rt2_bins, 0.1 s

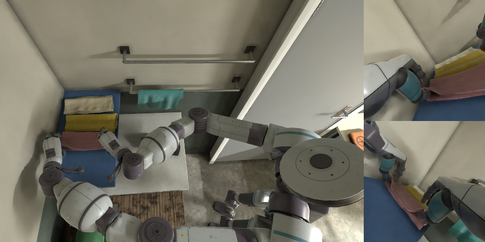R 884 66 1237, 50 -28 -82, 71 -41 58, 25, tips 22 35 153, 30 81 155, 6 81 154. L 1070 158 1236, 40 -40 -82, -59 58 -57, 25, tips 21 -35 153, 30 -81 155, 6 -81 154. Base. Camera 467 364 2227, 10 -48 -87, -93 -35 8

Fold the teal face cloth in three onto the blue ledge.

0 124 129 129 128 128 128 202 128 128 128 128 128 128 128 128 128 128 131 129 129 128 129 201 128 128 128 128 128 128 128 128 128 128 128 128
